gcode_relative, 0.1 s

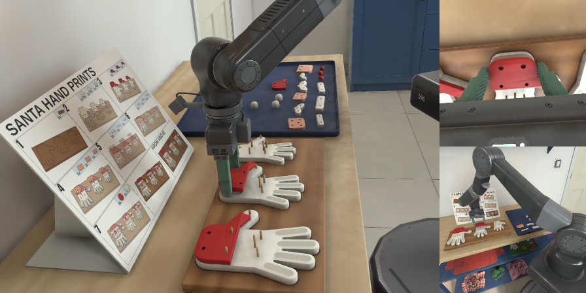R 707 123 58, 0 0 -100, -41 -91 0, 72. Base. Camera 837 841 497, -14 -88 -46, -97 21 -10

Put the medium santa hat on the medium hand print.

G91 G1 X-0.1 Y-0.2 Z-3.8 A0.0 B0.0 C0.0 S68.1
